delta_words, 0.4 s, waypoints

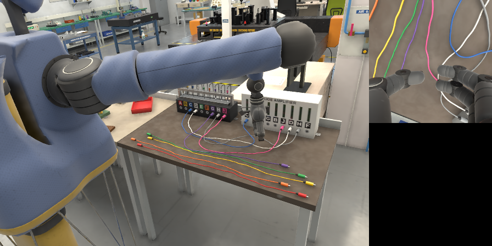R 290 693 1102, 9 99 -5, 13 4 99, 21, tips 0 -22 159, 15 21 160, -15 21 160. Base. Camera 779, -5 47 88, 99 10 0

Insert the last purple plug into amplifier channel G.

R right 87 down 27 near 139 tipaway 2 cw 24 tipright 2 open 1t500499500i500500500m500500500 B500500500
